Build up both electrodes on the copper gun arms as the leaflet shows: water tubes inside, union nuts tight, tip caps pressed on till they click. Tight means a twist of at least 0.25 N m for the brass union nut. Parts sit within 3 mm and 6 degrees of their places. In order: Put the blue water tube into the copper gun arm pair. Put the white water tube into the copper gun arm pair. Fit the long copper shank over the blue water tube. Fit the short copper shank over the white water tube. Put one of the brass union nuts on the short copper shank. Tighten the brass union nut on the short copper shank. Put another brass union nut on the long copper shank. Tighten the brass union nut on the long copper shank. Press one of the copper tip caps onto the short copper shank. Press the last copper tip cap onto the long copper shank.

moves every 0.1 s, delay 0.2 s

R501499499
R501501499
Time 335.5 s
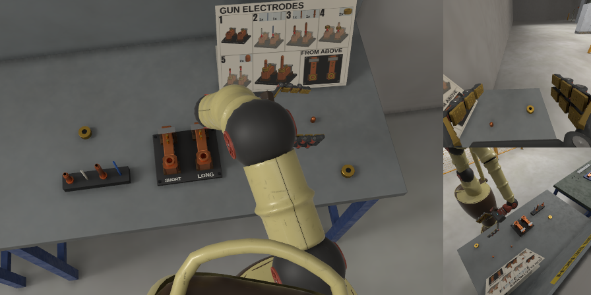C568 R562783390595529514515498401132e520677326

R501506499e499510503
R501513499e499518502
R501521499e499524503
R501525499e497527506
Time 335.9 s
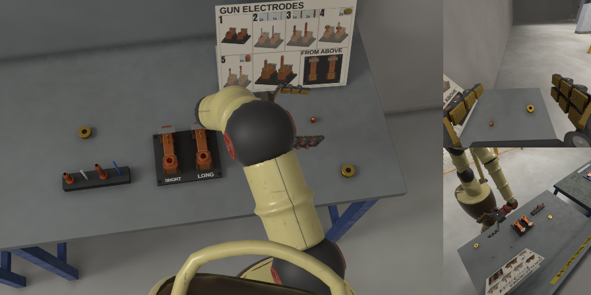C568 R562785390595529514515498401132e519678326

R500524499e497526505
R500520499e498524503
R501518499e499522502
R501518499e499522502
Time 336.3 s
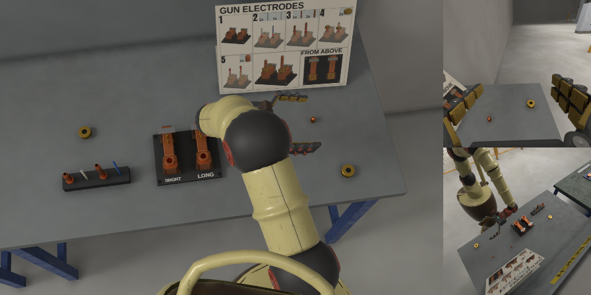C568 R562795391595529514515498401132e519687327

R501520499e499523503
R501520499e499523503
R501519499e499522503
R501517499e499521502
